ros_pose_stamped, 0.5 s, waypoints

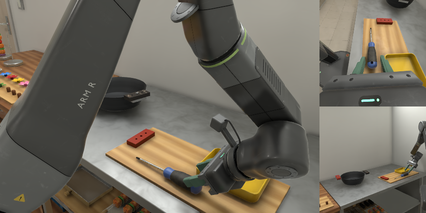R 368 254 923, -52 54 -66, 60 78 17, 45. Base. Camera 295 -232 1312, -2 91 -41, 100 3 1
pose: {position: {x: 0.3679, y: 0.2544, z: 0.9225}, orientation: {x: -0.263, y: -0.872, z: -0.204, w: 0.360}}
gripper: {position: 0.0448}
base: {forward: 0.0000, left: 0.0000, turn_left: 0.000}

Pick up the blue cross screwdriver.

pose: {position: {x: 0.3614, y: 0.2607, z: 0.8916}, orientation: {x: -0.263, y: -0.872, z: -0.204, w: 0.360}}
base: {forward: -0.0001, left: 0.0001, turn_left: 0.000}
